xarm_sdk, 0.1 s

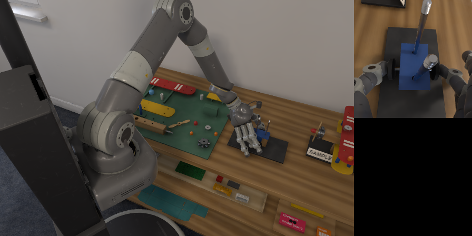R 664 -46 805, 30 -63 -72, -88 -47 4, 87, tips 0 -56 176, 30 95 176, 0 54 178, -30 95 176. Base. Camera -50 -518 1636, 40 63 -67, 84 -55 -2
arm.set_servo_cartesian([663.5, -46.0, 805.1, 176.8, -44.2, -59.5])
arm.set_gripper_position(484)
arm.move_thumb(0.0, -55.6, 175.7)
arm.move_index(30.3, 95.3, 176.2)
arm.move_middle(0.0, 54.4, 178.1)
arm.move_ring(-30.3, 95.2, 176.3)
base.move(0.0, 0.0, 0.0)

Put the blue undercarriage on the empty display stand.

arm.set_servo_cartesian([663.5, -46.1, 804.0, 176.6, -44.1, -59.4])
arm.set_gripper_position(496)
arm.move_thumb(0.0, -56.9, 175.7)
arm.move_index(30.3, 95.3, 176.3)
arm.move_middle(0.0, 55.5, 178.1)
arm.move_ring(-30.3, 94.9, 176.4)
